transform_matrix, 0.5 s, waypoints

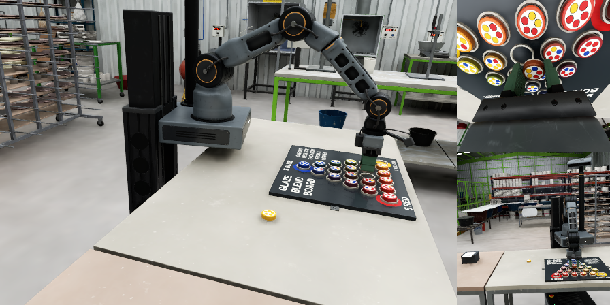R 580 -130 63, 0 0 -100, -16 -99 0, 36. Base. Camera 295 -1199 464, -13 93 -35, 99 15 4
matrix: 0.987 -0.163 -0.001 0.580 -0.163 -0.987 0.000 -0.130 -0.001 0.000 -1.000 0.063; gripper: 0.036
base: 0.000 0.000 0.000

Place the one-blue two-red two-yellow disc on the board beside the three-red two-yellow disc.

matrix: 0.987 -0.162 0.002 0.590 -0.162 -0.987 0.002 -0.110 0.002 -0.003 -1.000 0.054; gripper: 0.026
